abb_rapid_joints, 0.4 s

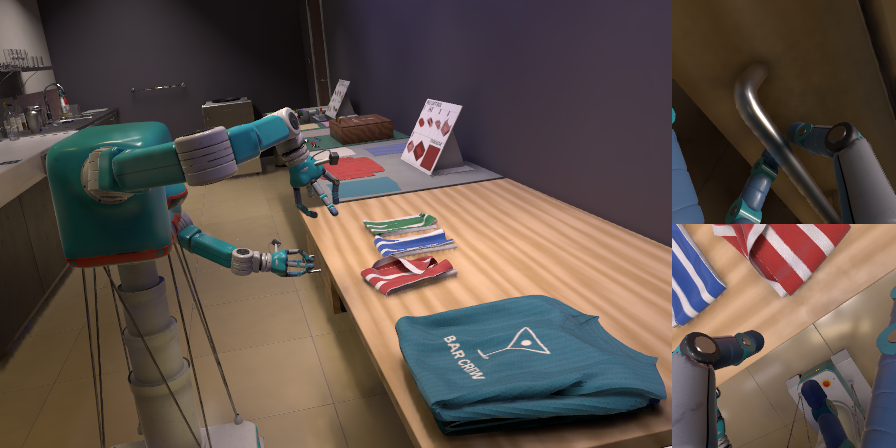R joints 82 70 -68 116 -99 78 58, 492 -247 995, 37 6 -93, -92 -13 -37, 43, tips 0 -28 123, 93 0 111, 0 28 123, -95 0 110. L joints 5 23 -45 90 -69 -42 -67, 481 202 694, 98 0 -20, 20 27 94, 3, tips 0 11 123, 96 0 109, 0 -5 123, -93 0 111. Torso joints 409. Base. Camera 323 -1601 1357, 13 95 -29, 98 -17 -11
T_ROB_R: MoveAbsJ [82.4,70.2,-67.9,115.9,-99.1,77.6,57.6], vmax, fine, tool0;
T_ROB_R: g_MoveTo 43.1;
T_ROB_R: Set_thumb [0.0,-28.1,123.3];
T_ROB_R: Set_index [93.1,0.0,111.3];
T_ROB_R: Set_middle [0.0,28.4,123.2];
T_ROB_R: Set_ring [-95.0,0.0,109.7];
T_ROB_L: MoveAbsJ [5.1,22.8,-44.7,90.1,-68.9,-42.3,-67.1], vmax, fine, tool0;
T_ROB_L: g_MoveTo 3.2;
T_ROB_L: Set_thumb [0.0,11.5,122.9];
T_ROB_L: Set_index [95.8,0.0,108.7];
T_ROB_L: Set_middle [0.0,-5.1,123.0];
T_ROB_L: Set_ring [-93.2,0.0,111.2];
Set_torso [409.3];
Set_base [0.0,0.0,0.0];

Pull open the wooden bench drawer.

T_ROB_R: g_MoveTo 43.3;
T_ROB_R: Set_thumb [0.0,-27.5,123.3];
T_ROB_R: Set_index [96.4,0.0,108.1];
T_ROB_R: Set_middle [0.0,27.8,123.2];
T_ROB_R: Set_ring [-96.8,0.0,107.9];
T_ROB_L: g_MoveTo 0.0;
T_ROB_L: Set_thumb [0.0,6.7,123.5];
T_ROB_L: Set_index [96.5,0.0,109.2];
T_ROB_L: Set_middle [0.0,-2.8,123.6];
T_ROB_L: Set_ring [-96.3,0.0,108.2];
